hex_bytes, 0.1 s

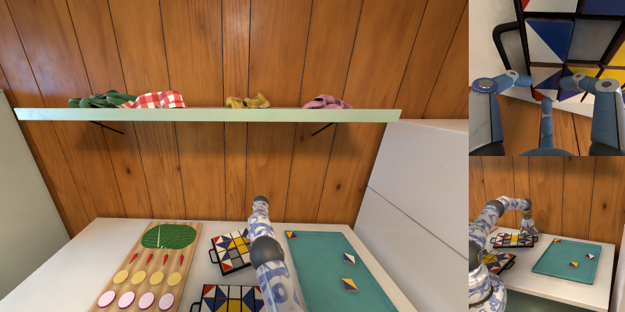R 110 734 727, -6 97 25, -99 -9 11, 41, tips 0 -34 134, 25 16 134, -19 11 130. Base. Camera 768, 0 35 94, 100 0 0

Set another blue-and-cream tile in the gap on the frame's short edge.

7FC8047F7800800800BAE8007E680D80D833819800800800800800800
